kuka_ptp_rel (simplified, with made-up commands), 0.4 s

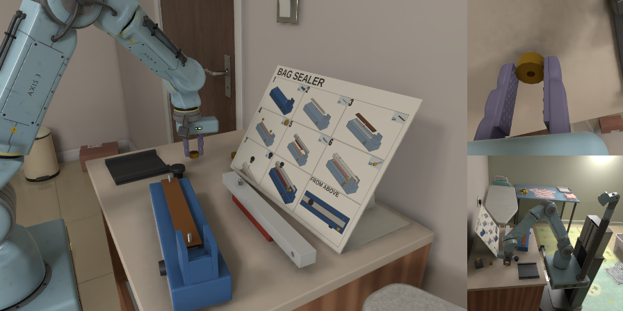R joints 0 26 21 107 -27 57 -64, 511 128 33, -1 0 -100, -97 25 1, 24. Torso joints 414. Base. Camera 211 -688 398, 43 81 -40, 88 -48 -2

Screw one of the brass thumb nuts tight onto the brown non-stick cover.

PTP_REL {A1 8.68, A2 -8.04, A3 1.21, A4 3.32, A5 1.99, A6 4.78, A7 -14.00}
GRIP(0.0)
